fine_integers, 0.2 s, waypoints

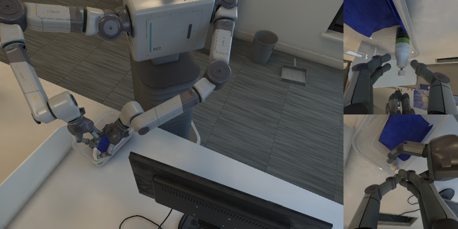R 392 -438 168, 9 19 -98, 16 97 20, 0, tips 0 -7 145, 12 3 146, -12 3 146. L 393 -432 100, 13 -75 -64, 98 17 0, 42, tips 0 30 146, 12 -29 147, -12 -29 147. Camera 1004 -353 1080, -56 23 -79, 33 94 4
39230,-43772,16825,2665,30423,3046,0,0,-668,14489,1152,277,14592,-1151,277,14592,39293,-43222,10029,15287,18203,-7116,4197,0,3003,14554,1152,-2905,14696,-1151,-2905,14696

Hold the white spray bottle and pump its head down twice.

39238,-43775,16790,2669,30421,3049,0,0,-468,14471,1152,131,14588,-1152,131,14588,39290,-43215,10035,15288,18203,-7109,3203,0,2503,14554,1151,-2305,14696,-1151,-2305,14696
